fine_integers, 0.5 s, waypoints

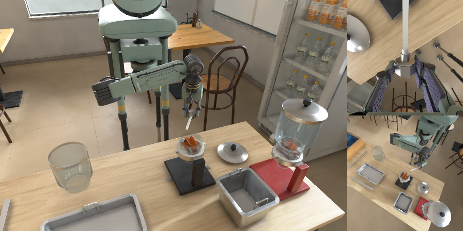R 532 173 937, -11 7 -99, -47 -88 -1, 39. Camera 1397 -135 1554, -80 20 -57, 24 97 1
53166,17274,93740,-30040,7546,1888,3887

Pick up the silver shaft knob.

54831,8270,93500,-31323,-1800,1948,0
